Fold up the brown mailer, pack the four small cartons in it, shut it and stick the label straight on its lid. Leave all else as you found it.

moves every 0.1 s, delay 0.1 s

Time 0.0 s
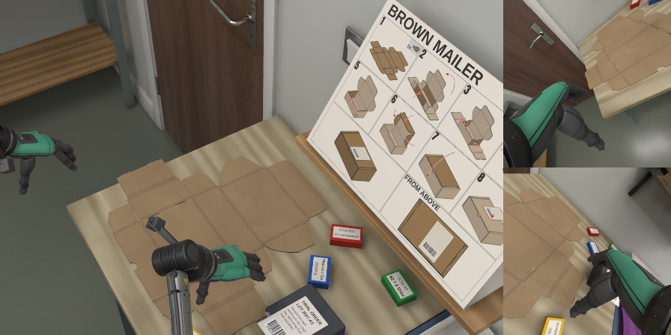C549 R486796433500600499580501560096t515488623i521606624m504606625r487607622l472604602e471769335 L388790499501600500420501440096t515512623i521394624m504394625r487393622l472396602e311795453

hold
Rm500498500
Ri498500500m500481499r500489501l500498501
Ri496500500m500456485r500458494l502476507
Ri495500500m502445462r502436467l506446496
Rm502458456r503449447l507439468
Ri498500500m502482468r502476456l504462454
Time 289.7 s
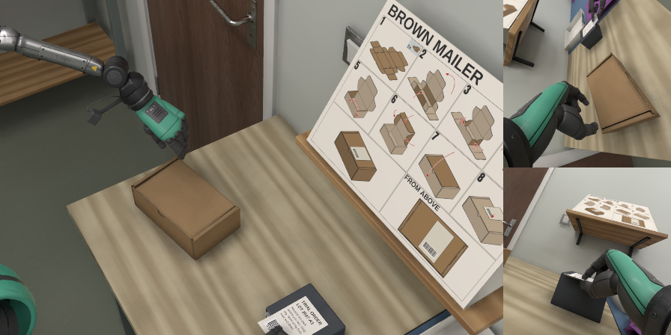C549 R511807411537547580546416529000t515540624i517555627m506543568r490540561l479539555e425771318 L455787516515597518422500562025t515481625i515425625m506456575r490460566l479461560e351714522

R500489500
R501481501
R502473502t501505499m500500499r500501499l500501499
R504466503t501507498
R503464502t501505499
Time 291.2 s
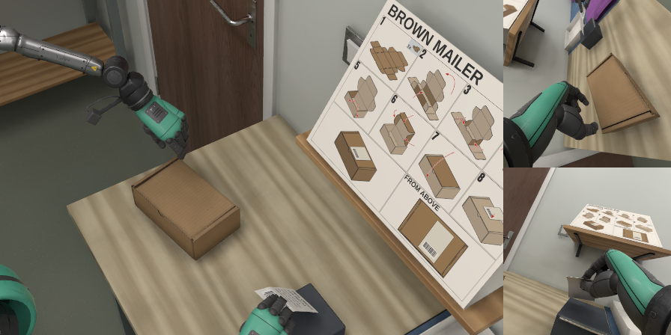C549 R507786422533545583547416527000t514539625i517550625m506544567r490542560l479540555e424771317 L455787516515597519422500562025t515481625i515425625m506456575r490460566l479461560e351713522

R470500549504497503500
R469500549503497502500
R467501550503498502500
R467501551503498501500t501505498
R466501551503498501500i501495498
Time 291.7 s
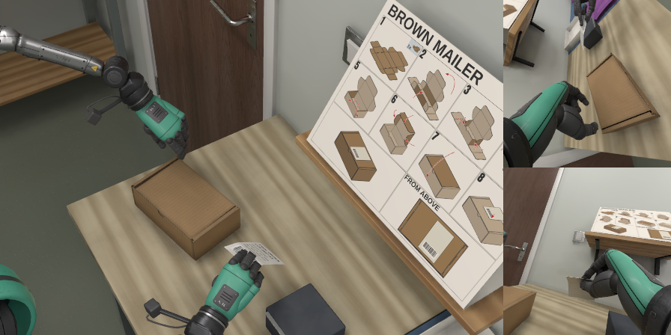C549 R492786447527541587550416523000t514539625i517550625m506544567r490542560l479540555e420795333 L455787516514597519422500562025t515481625i515425625m506456575r490460566l479461560e351713522

R467502550502498501500r500500499l500501499
R468502547502498502500m500500499
R469502545502498502500i500495498
R471502541
R474503537i500496499
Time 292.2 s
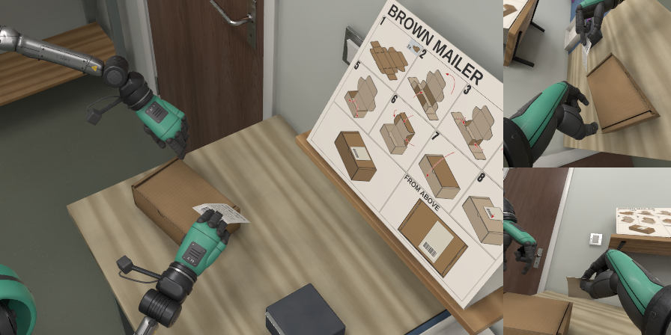C549 R476787470524538590550416522000t515539624i518550625m506544567r490541559l478541554e411810353 L455787516514597519422500562025t515481625i515425625m506456575r490460566l479461560e351713522

R477503532501500500500t501504499m500500501
R478503527r500500501l500499501
R480504522
R483506517
R490504510
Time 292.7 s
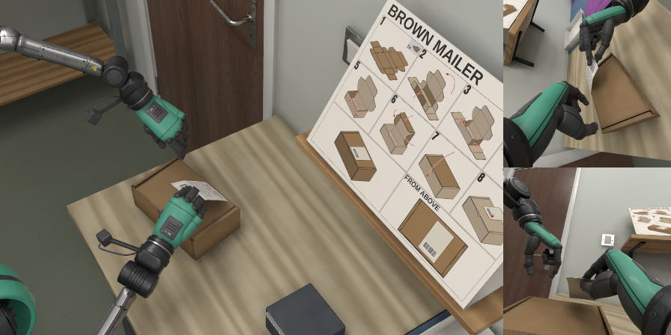C549 R464788486523537590550416521000t514538624i517549625m506544567r490541560l478540554e399816370 L455787516514597519422500562025t515481625i515425625m506456575r490460566l479461560e351713522

R496502504
hold
R500500499
R500501500 L501500500502500501500
R498506501505499497500 L507504498507500509500e520497487
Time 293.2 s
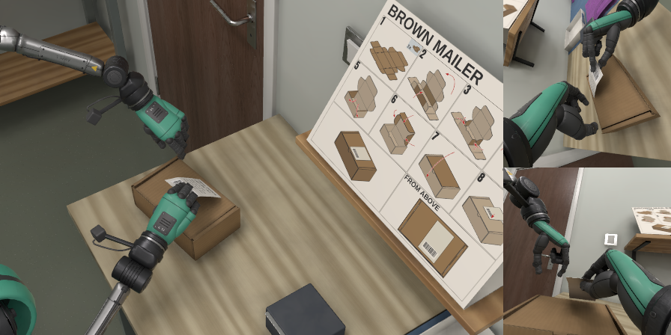C549 R462790489523537590550416521000t514538624i517549625m506544567r490541560l478540555e397817372 L455787516515597518422500562025t515481625i515425625m506456575r490460566l479461560e351714522

R497513502509499495500 L515508495513500515500e539500477
R497518499507499496500 L522511487511499513500e540508478
R497517496 L526510481e532514484
R494517496501500500500 L524513478501500501500e524520490
R494515497e498500497 L522515478e521523492
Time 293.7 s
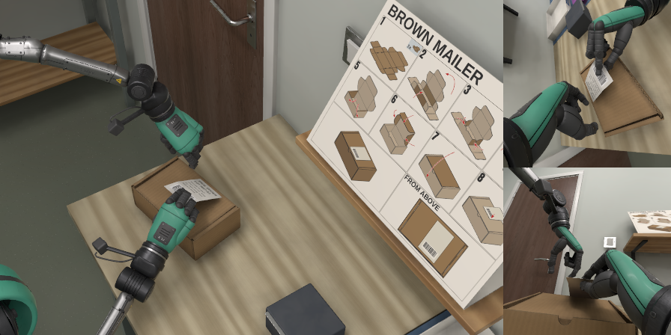C549 R460796489524528593546412514000t514538624i517549625m506544567r490541560l478540555e401816367 L462791512499595531423479560025t515481625i515425625m506456575r490460566l479461560e366716514

R497509498e503499494 L516520483e516524496
Re505498495 L510523489e510522499
R500501500 L504522495e505516501
L501517499e502510501
R499499500 L499512501
